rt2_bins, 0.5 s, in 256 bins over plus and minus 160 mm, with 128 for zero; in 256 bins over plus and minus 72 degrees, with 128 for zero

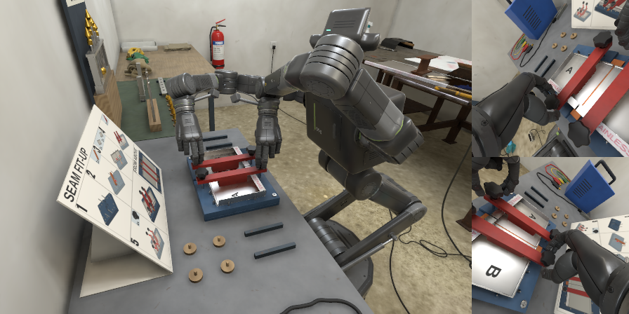R 567 -45 898, -1 0 -100, 3 100 0, 40, tips 15 19 124, 24 73 125, 6 75 125, -10 40 66, -21 39 59. L 378 37 897, 0 0 -100, -36 -93 0, 39, tips 15 -19 125, 23 -72 126, 6 -74 126, -10 -41 66, -22 -39 59. Base. Camera 677 658 1353, -28 -79 -55, -95 32 2

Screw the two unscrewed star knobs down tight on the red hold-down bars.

0 128 129 128 128 128 98 174 128 130 128 128 125 128 128 125 128 128 128 128 128 128 128 128 128 128 128 128 99 214 129 111 124 127 137 126 128 136 125 128 128 125 129 127 127 128 128 128
